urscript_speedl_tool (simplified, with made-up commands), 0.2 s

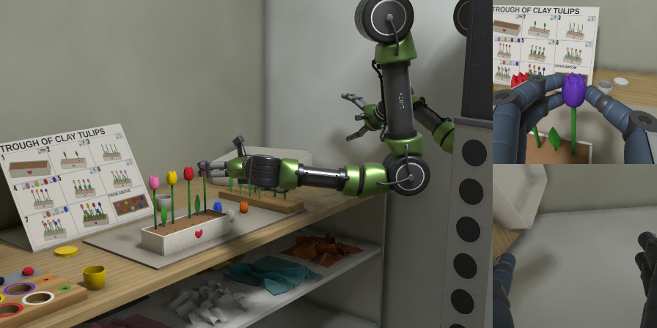R 353 368 2222, -60 12 79, -8 -99 9, 126, tips 0 -75 146, 12 74 147, -12 74 147. L -109 422 1714, -85 13 51, 52 8 85, 18, tips 0 17 145, 12 -19 146, -12 -17 147. Base. Camera 611, 0 23 97, 100 0 0

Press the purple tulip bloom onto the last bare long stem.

right: speedl(in_tool([0.000, 0.000, 0.000, 0.00, 0.00, 0.00]), a=5)
right: rq_move(0)
right: set_thumb([0.000, 0.000, 0.000])
right: set_index([0.000, 0.000, 0.000])
right: set_middle([0.000, 0.000, 0.000])
left: speedl(in_tool([-0.023, 0.005, 0.004, 0.00, 0.00, 0.00]), a=5)
left: rq_move(249)
left: set_thumb([0.000, 0.000, 0.000])
left: set_index([0.000, 0.000, 0.000])
left: set_middle([0.000, 0.000, 0.000])
set_base([0.000, 0.000, 0.00])
